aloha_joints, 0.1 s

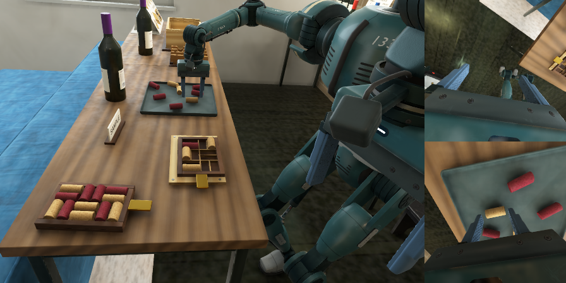R joints 91 83 -101 109 -93 80 -50, 380 -420 862, 0 1 -100, 97 -24 0, 55. L joints -32 132 35 87 125 -87 20, 467 361 1087, 0 0 -100, 0 -100 0, 110. Torso joints 350. Base. Camera 698 490 1302, -35 -75 -56, -93 37 8
[-0.559, 2.311, 0.602, 1.523, 2.184, -1.514, 0.355, 1.00, 1.585, 1.453, -1.765, 1.909, -1.624, 1.396, -0.868, 0.50, 0.350, 0.000, 0.000, 0.000]

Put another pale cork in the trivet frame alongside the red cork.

[-0.559, 2.311, 0.602, 1.523, 2.184, -1.514, 0.355, 1.00, 1.566, 1.446, -1.774, 1.901, -1.634, 1.370, -0.866, 0.50, 0.350, 0.000, 0.000, 0.000]
